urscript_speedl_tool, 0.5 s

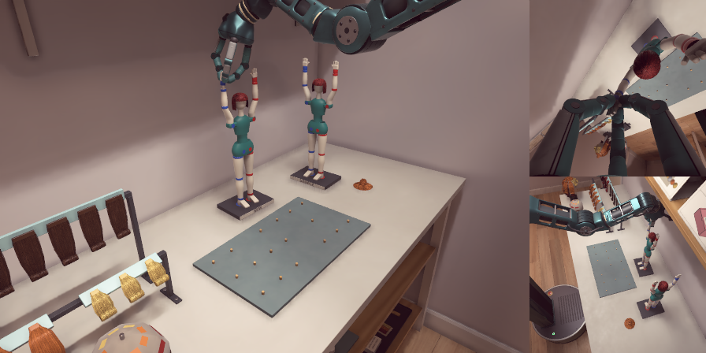R -106 182 979, -31 94 -13, 83 20 -53, 5, tips 0 -13 151, 9 5 151, -9 5 151. Base. Camera 596, -1 44 90, 100 2 0

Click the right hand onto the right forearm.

speedl(in_tool([0.003, 0.001, 0.012, -0.04, -0.01, 0.01]), a=5)
rq_move(255)
set_thumb([0.000, 0.000, 0.000])
set_index([0.000, 0.000, -0.002])
set_middle([0.000, 0.000, 0.000])
set_base([0.000, 0.000, 0.000])
